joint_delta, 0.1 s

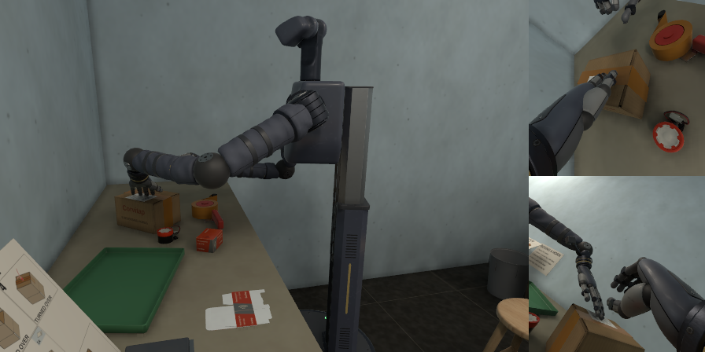R joints 8 22 -22 100 -51 31 81, 533 -34 998, 53 76 -38, 22 31 93, 18, tips 15 30 124, 21 63 125, 4 63 125, -12 64 122, -27 66 109. L joints 58 34 -63 74 89 -62 -45, 604 132 907, 0 -1 -100, -31 95 -1, 29, tips 55 -104 75, 27 -143 97, 4 -153 103, -18 -145 97, -40 -122 85. Torso joints 750. Base. Camera 126 1263 1320, 6 -97 -25, -100 -7 1

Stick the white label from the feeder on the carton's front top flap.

R501499500498500501500501t500499500i500500500m500501500r500499500l500500500 L485520501528497504506499t499500501i500501501m500498497r500501500l500500500 B500500500
